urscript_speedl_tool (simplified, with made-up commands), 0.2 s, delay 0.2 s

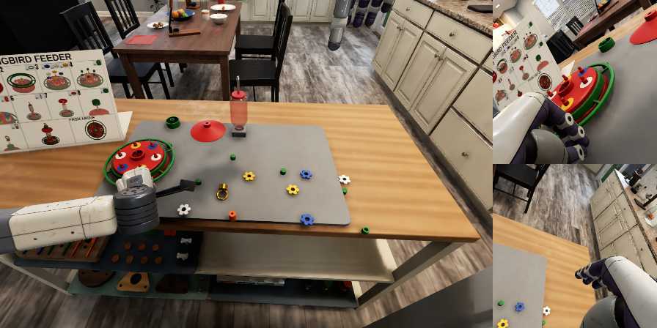R 139 100 364, 0 100 0, 46 0 89, 96, tips 15 -12 123, 21 106 124, 4 106 125, -13 107 122, -28 104 102. L -264 504 379, -17 94 30, 45 34 -83, 0, tips 15 -42 124, 24 -50 125, 7 -50 125, -10 -40 63, -21 -39 57. Base. Head 2 46. Camera 543, 0 72 69, 100 0 0

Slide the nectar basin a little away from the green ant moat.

right: speedl(in_tool([0.000, 0.000, 0.000, 0.00, 0.00, 0.00]), a=5)
right: rq_move(0)
right: set_thumb([0.000, 0.000, 0.000])
right: set_index([0.000, 0.000, 0.000])
right: set_middle([0.000, 0.000, 0.000])
right: set_ring([0.000, 0.000, 0.000])
right: set_little([0.000, 0.000, 0.000])
left: speedl(in_tool([0.000, -0.089, -0.070, -0.22, 0.02, 0.20]), a=5)
left: rq_move(244)
left: set_thumb([0.000, 0.071, 0.012])
left: set_index([0.013, -0.067, 0.012])
left: set_middle([0.000, -0.065, 0.010])
left: set_ring([0.000, -0.001, 0.005])
left: set_little([-0.001, 0.001, 0.007])
set_base([0.000, 0.000, 0.00])
set_head([0.00, 0.00])
